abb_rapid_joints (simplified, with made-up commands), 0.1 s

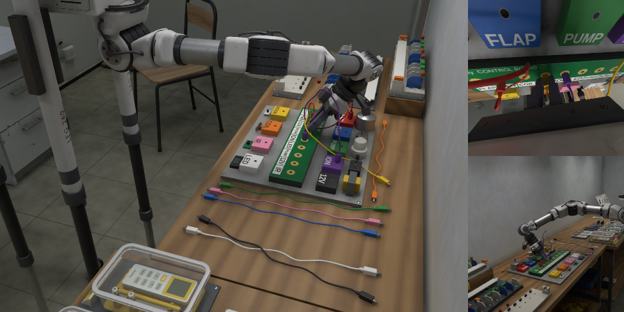R joints 10 95 -111 72 -54 99 44, 683 211 53, -56 -15 -82, 23 -97 2, 11. Torso joints 640. Base. Camera 799 -909 677, -25 80 -55, 95 30 0
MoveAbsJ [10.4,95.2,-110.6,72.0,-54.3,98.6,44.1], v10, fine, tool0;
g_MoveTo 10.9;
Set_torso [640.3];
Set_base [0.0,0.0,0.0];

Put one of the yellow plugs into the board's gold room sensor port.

MoveAbsJ [10.7,95.4,-110.5,72.4,-54.5,98.3,44.1], v20, fine, tool0;
g_MoveTo 21.9;
